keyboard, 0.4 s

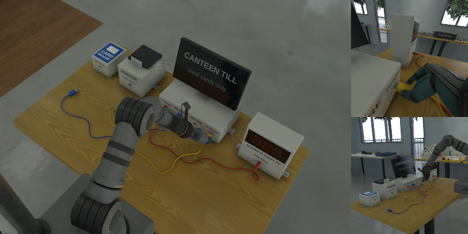R 168 1116 750, 40 80 45, 75 0 -67, 5, tips 11 26 104, 13 49 106, 6 38 53. Base. Camera 1913, 3 80 60, 100 -4 0

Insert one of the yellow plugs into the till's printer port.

> d4 w7 e3 x5
